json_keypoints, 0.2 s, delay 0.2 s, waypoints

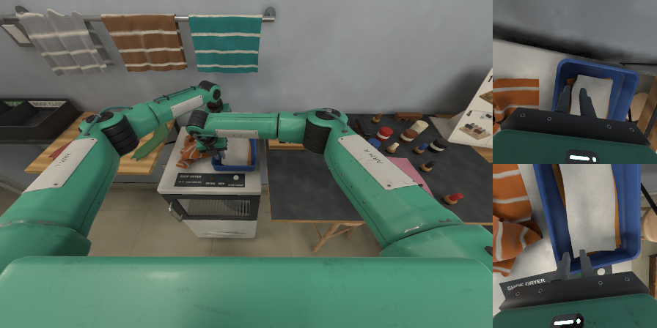R 596 116 840, 18 -18 -97, 0 -98 18, 20. L 799 114 840, 18 -17 -97, -1 -98 17, 19. Base. Head 0 52. Camera 132 2 1383, 61 0 -79, 0 -100 0
{"right": {"points": [574.6, 137.9, 955.7, 596.5, 135.5, 836.1, 596.4, 96.6, 843.4]}, "left": {"points": [777.4, 134.9, 956.1, 799.1, 95.0, 843.3, 799.5, 133.3, 836.5]}, "base": [0.0, 0.0, 0.000], "head": [0.002, 0.906]}

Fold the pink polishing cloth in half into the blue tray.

{"right": {"points": [548.8, 126.3, 1000.5, 572.6, 132.5, 880.8, 572.4, 86.3, 887.4]}, "left": {"points": [752.7, 128.4, 1001.0, 774.5, 85.3, 888.7, 775.0, 131.5, 880.8]}, "base": [-0.2, 0.6, 0.001]}
